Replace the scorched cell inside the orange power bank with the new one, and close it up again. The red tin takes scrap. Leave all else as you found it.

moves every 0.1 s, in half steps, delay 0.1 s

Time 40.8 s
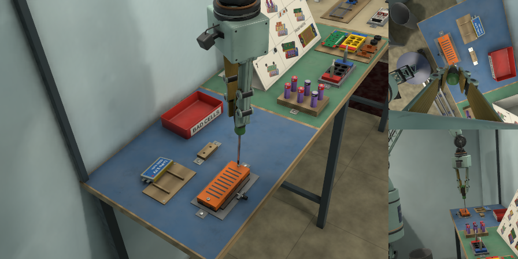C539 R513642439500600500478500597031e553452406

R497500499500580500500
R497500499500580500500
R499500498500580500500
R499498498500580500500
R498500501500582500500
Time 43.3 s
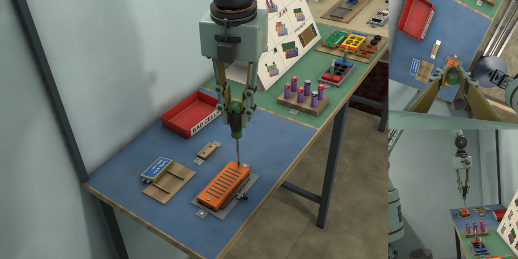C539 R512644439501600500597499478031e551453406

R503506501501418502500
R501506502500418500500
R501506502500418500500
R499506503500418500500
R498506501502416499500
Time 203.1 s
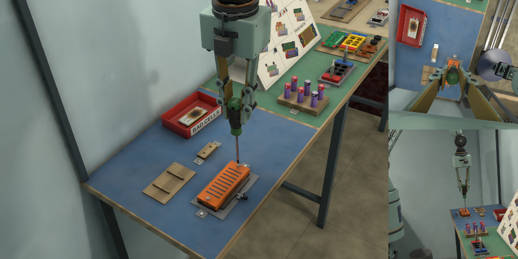C539 R512642439500600500592500461032e553452405

R497500499499420498500
R500500496502420499500
R500500500500420500500
R500498500500420500500
R500498500500420500500
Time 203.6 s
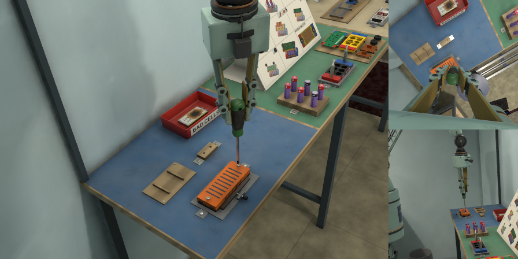C539 R512642439500600500594500535032e553452405

R501502497500420500500
R502500499500420500500
R502500499500420500500
R502498499500418500500
R502498499500418500500
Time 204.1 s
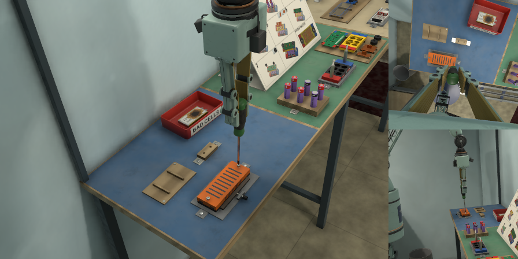C539 R512642439500600500543500590032e553451405

R500500500500420500500
R501500497502420499500
R501500497502420499500
R501500502500420500500
R499500503499418498500
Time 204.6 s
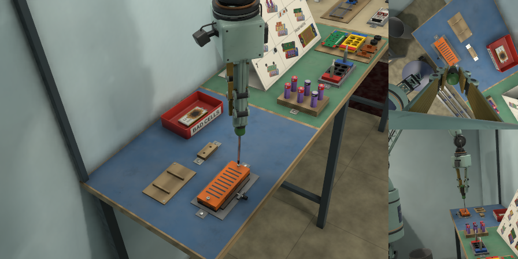C539 R512642438500600501469499595032e553451405

R500500500499420498500
R502498499500420500500
R504500500501420502500
R501500502500420500500
R501500502500420500500
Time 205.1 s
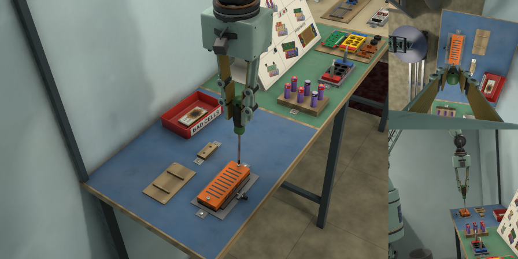C539 R513642439500600500412500547032e553451405

R499500503499420498500
R501500502500424500500
R500508500500454500500
R500516500500490500500
R498512501500532500500
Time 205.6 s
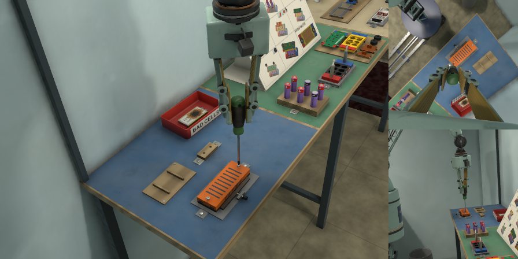C539 R513644439500600500400500499032e552452406

R499504498500564500500
R499504498500580500500
R499504498500582500500
R499504498500582500500
R500504496501582502500
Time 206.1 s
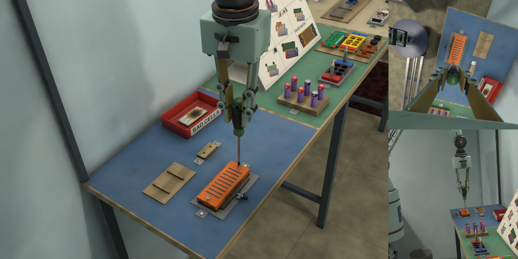C539 R513644439500600501422500562032e551452406

R498504501498582501500
R497504499498582501500
R498504501498582501500
R500504496501582502500
R502504499499582503500
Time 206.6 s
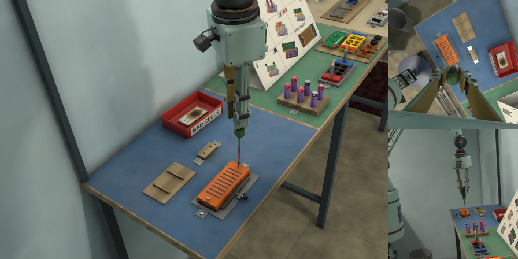C539 R512644438500600501486499599032e551452405

R498504501498582501500
R498504501498584501500
R498504501498582501500
R498504501500582500500
R498504501500582500500
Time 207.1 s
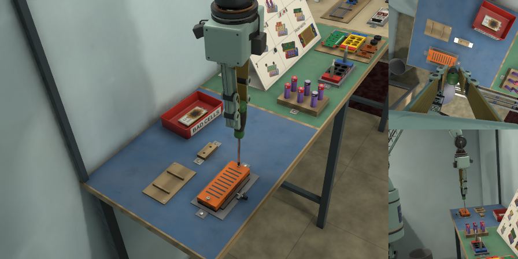C539 R512644439500600500559499581031e551453406

R498504501500582500500
R501504502499582503500
R501504502499582503500
R500504500501582502500
R498504501500582500500
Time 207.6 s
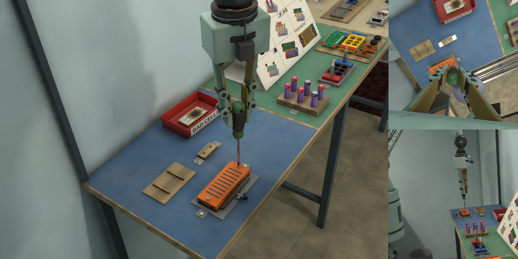C539 R512644439500600500598499517031e551453406

R498504501500582500500
R501504502499582503500
R500504500501584502500
R503504501501582502500
R499504503500582500500
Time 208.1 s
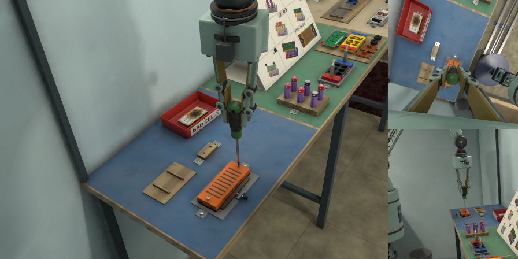C539 R512644439501600500583500444031e551453406

R503502501501582502500
R503502501501582502500
R504502500501582502500
R500502500500582500500
R502502499500580500500
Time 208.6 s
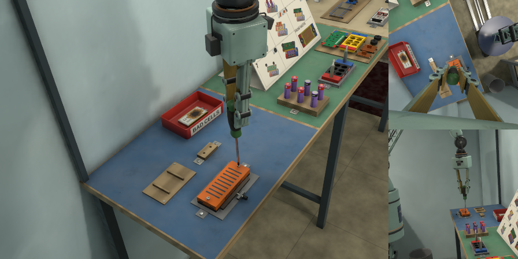C539 R512644440500600500520500402031e551453406

R500502500500554500500
hold
R500502500500504500500
hold
hold
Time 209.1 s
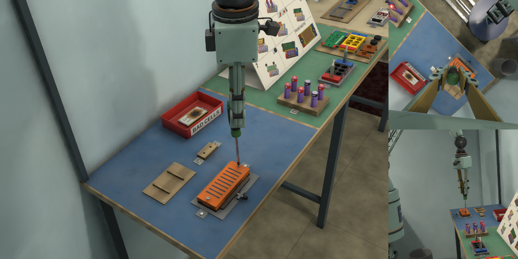C539 R512644440500600501496501400031e551453406

hold
hold
R500494500
R500488500500494500500
R498488501500466500500
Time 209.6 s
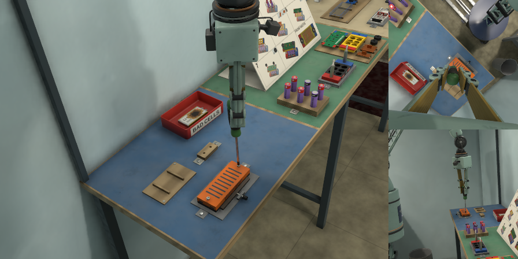C539 R512643440500600500498500400031e552452406

R496496502500436500500
R496500502499420498500
R499500498500418500500
R499498498500420500500
R499498498500422500500
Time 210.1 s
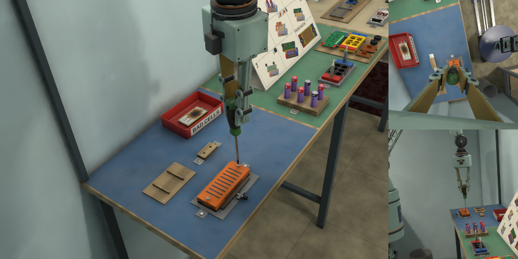C539 R512642440500600500563500422031e552452406

R499500498500422500500
R501500497500420500500
R501500497500420500500
R499500498500420500500
R500500500500420500500
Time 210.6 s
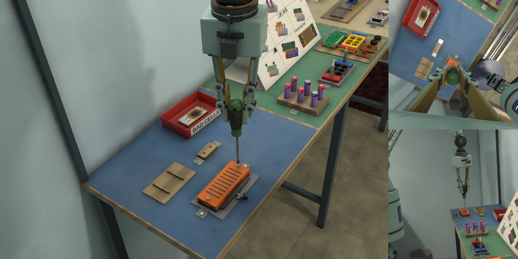C539 R512642439500600500599500487031e552452405

R502500499500418500500
R502500499500420500500
R502498499500420500500
R502498499500420500500
R502500499500420500500
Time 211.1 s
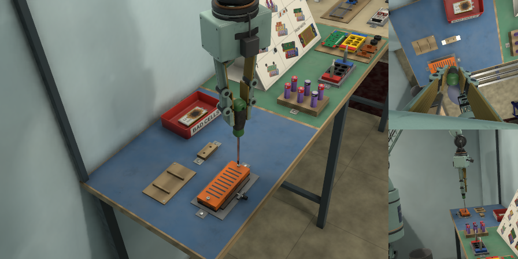C539 R512642439500600500580500559031e553452405

R499500498502420499500
R501500497502420499500
R502500499500420500500
R503500501500418500500
R498500501499420498500
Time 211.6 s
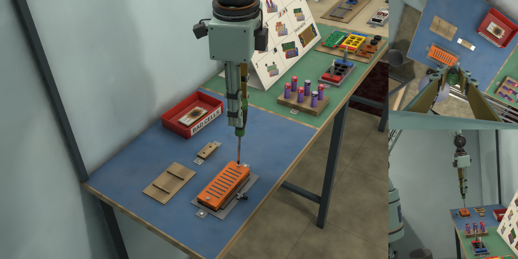C539 R513642439500600500517500599031e553451405

R501498502500420500500
R501500502500420500500
R503498501500420500500
R501500502500420500500
R503500501500418500500
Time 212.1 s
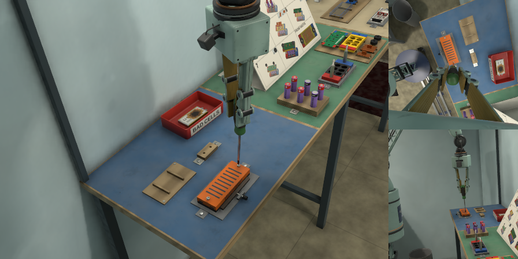C539 R513642439500600500444500583031e553452405

R501500502500420500500
R499498498502420499500
R500500500502420499500
R501500502500418500500
R501500502500422500500
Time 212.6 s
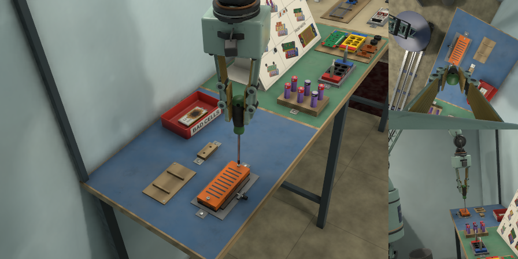C539 R513642439500600501402500520031e553452405

R500506500500448500500
R500514500
R498514501500524500500
R499506498500560500500
R501504497500578500500
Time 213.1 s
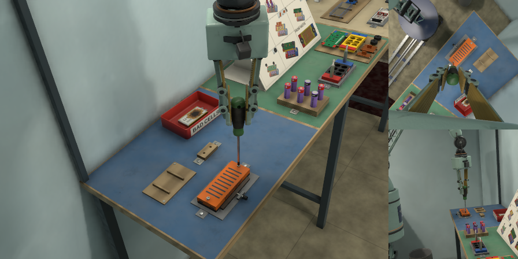C539 R513644439500600501402500518031e551453406

R502504499498582501500
R499504498498582501500
R502504499498582501500
R498504496500580500500
R498504496500582500500
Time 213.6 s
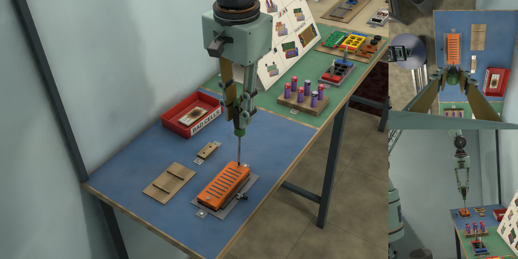C539 R513644439500600501442499581031e551452406

R499504498498582501500
R499504498498582501500
R497504499498582501500
R499504498498582501500
R500504500498582501500
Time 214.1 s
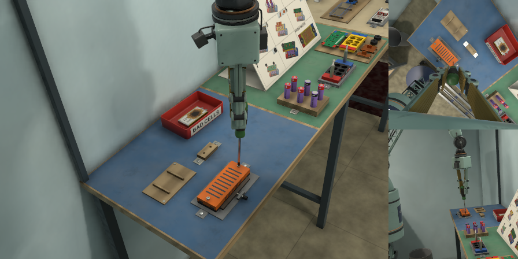C539 R512644439501600501514499599031e551453406

R501504497499582503500
R498504501498582501500
R498504501498582501500
R498504501498582501500
R499504498501582502500
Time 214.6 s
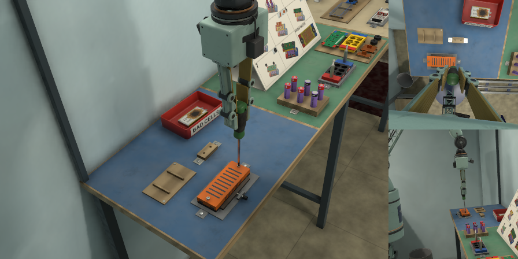C539 R512644439500600500579500561031e551453406

R496504502500582500500
R499504503498582501500
R501504502499582503500
R502504499502582504500
R500504500501582502500
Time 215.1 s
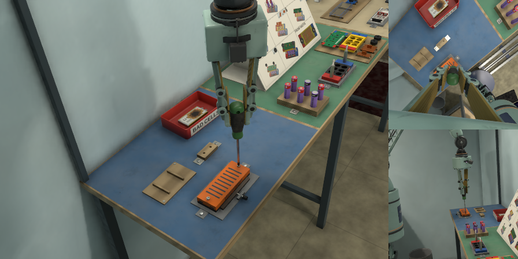C539 R512644439500600501599500490031e551453406

R495504502499582498500
R499504503500582500500
R501504502501582502500
R504502500502582504500
R503502501501582502500
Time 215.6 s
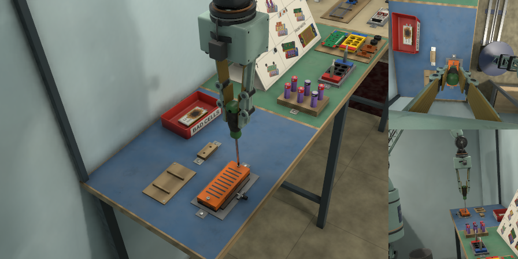C539 R512644439500600500564500423031e551453407

R501502502500582500500
R501502502500582500500
R501502502500580500500
R499502498502558499500
R500502500500526500500
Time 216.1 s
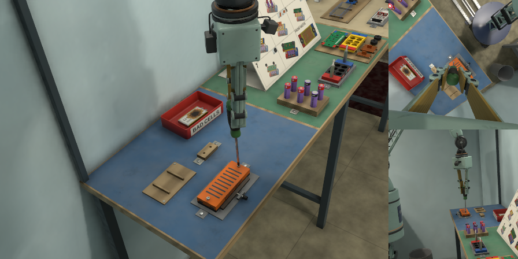C539 R512644440500600500499500400031e551453407

R502502499500506500500
R503502501
hold
hold
R500498500
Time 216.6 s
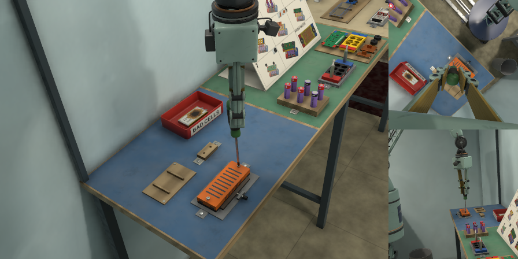C539 R512644440500600500496500400031e551453407

R500490500
R498488496502478499500
R497492499500446500500
R497498499500424500500
R499500498500420500500
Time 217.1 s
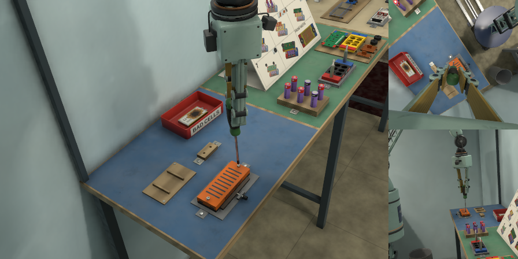C539 R512642440500600500531500405031e552452406

R498500496500420500500
R500498500500420500500
R502498499500420500500
R501500497500420500500
R499500498500420500500
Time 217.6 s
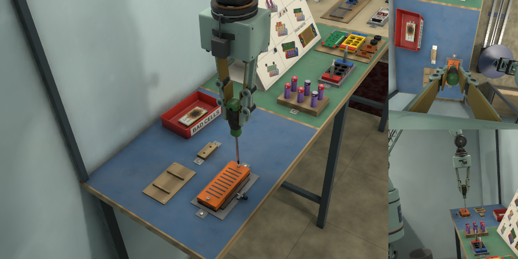C539 R512642439500600500588500452031e552452405

R497500499499420498500
R499498498499420498500
R502500499500420500500
R502500499500420500500
R502500499500420500500
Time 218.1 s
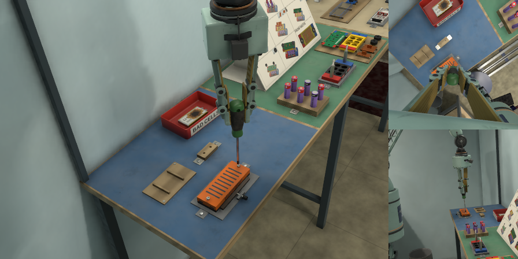C539 R512642439500600500596500527031e552452405

R502500499500420500500
R504498498500420500500
R502498499500420500500
R503500501500420500500
R503500501500420500500
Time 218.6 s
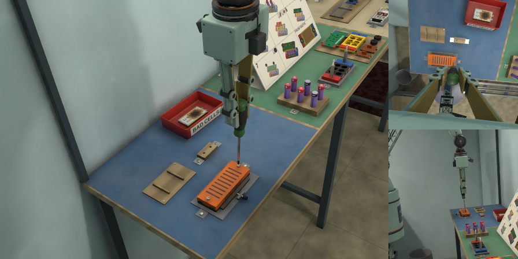C539 R512642438500600500551500586031e552452405

R503500501500418500500
R501500502500420500500
R501500502500420500500
R503500501500420500500
R500498500502420499500
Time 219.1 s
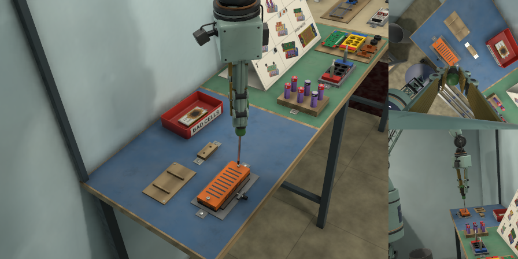C539 R513642439500600500477500597031e553452406

R500500500502420499500
R501500502500418500500
R502500504500420500500
R501498502500420500500
R499498503500420500500
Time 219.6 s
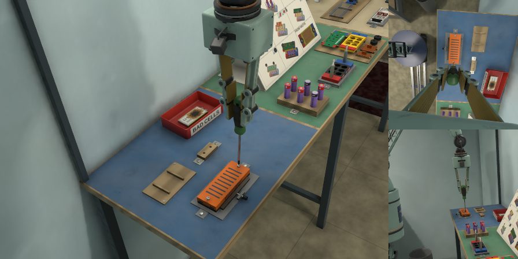C539 R513642439500600500416500554031e553452406

R499500503500420500500
R499500503500420500500
R499504503500434500500
R501512502500468500500
R500516500500508500500
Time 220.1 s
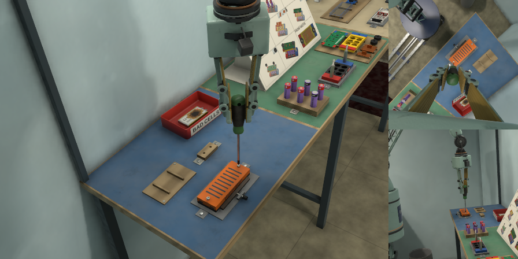C539 R513644440500600500400500497031e552453407

R498508496502546499500
R501504497500572500500
R500504496500580500500
R500504500498582501500
R498504496500582500500
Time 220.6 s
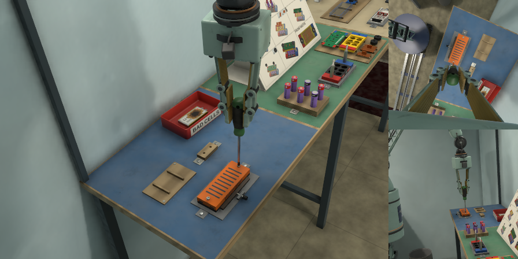C539 R513644439500600501416500555031e551453407

R498504496500582500500
R500504496501582502500
R501504497499582503500
R497504499498582501500
R499504498498582501500
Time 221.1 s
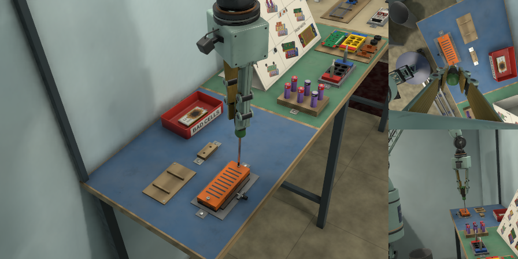C539 R513644439500600500478500598031e551453406

R498504496500582500500
R501504497499582503500
R497504499498582501500
R499504498498582501500
R497504499498582501500
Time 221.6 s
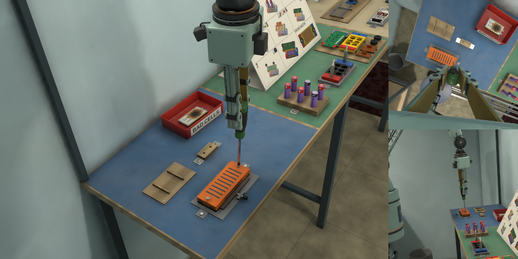C539 R512644439501600500551499586031e551453406

R498504496501582502500
R498504501498582501500
R498504501498582501500
R501504502499582503500
R500504500501582502500
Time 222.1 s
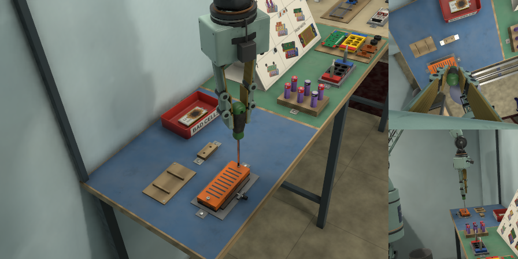C539 R512644439500600500597500526031e551453406

R496504502500582500500
R496504500500582500500
R500504500501582502500
R502504499502582504500
R502504504499582503500
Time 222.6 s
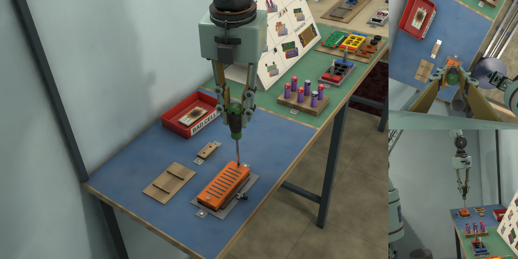C539 R512644439500600501588500452031e550453406

R500504504498582501500
R499504503500582500500
R498502501502582499500
R502502499503582501500
R503502501501582502500
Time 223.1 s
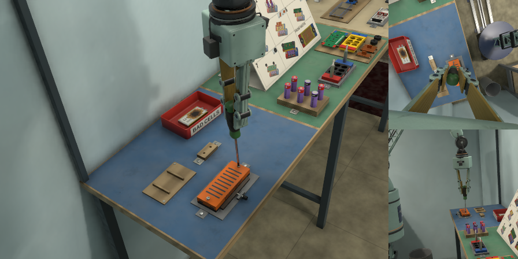C539 R511644439501600500530500404031e550453406

R503502503499572503500
R500502500500540500500
hold
hold
hold
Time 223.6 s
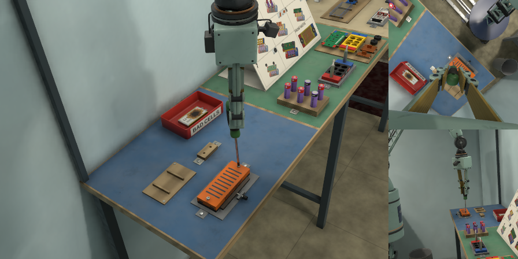C539 R512644439500600501497501400031e551453406

R501494502498500501500
R502488504498496501500
R500488500500466500500
R497496499500434500500
R494500496501420497500
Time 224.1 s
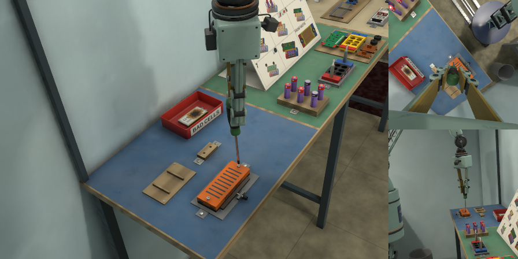C539 R512643439500600500522500402031e552452406

R496500500499420498500
R501500497500420500500
R503500497500420500500
R502498495501420502500
R501498497500420500500
